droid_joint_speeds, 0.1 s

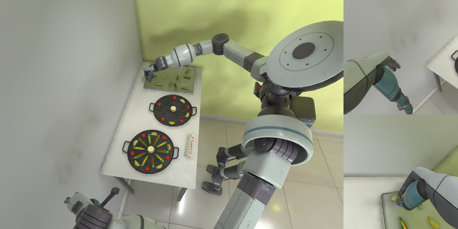R joints 95 45 -96 80 48 -53 78, 886 -304 918, 6 11 -99, 92 -39 2, 0, tips 21 43 153, 25 70 156, 9 54 86. L joints 35 65 11 95 65 -84 0, 639 658 1151, 0 0 -100, -100 0 0, 119, tips 21 13 152, 30 -130 154, 6 -130 154. Torso joints 523. Base. Camera 332 611 1925, 19 -54 -82, -93 -37 3

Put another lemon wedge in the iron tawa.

[0.07, 0.12, -0.03, 0.51, -0.04, 0.01, -0.10, 1.00, 0.000, 0.000, 0.000, 0.000, 0.000, 0.000, 0.000, 0.000, 0.000, 0.03, 0.00, -0.02, 0.00, 0.00, 0.00, 0.01, 0.00, 0.000, 0.000, 0.000, 0.000, 0.000, 0.000, 0.000, 0.000, 0.000, -0.003, 0.000, 0.000, 0.00]
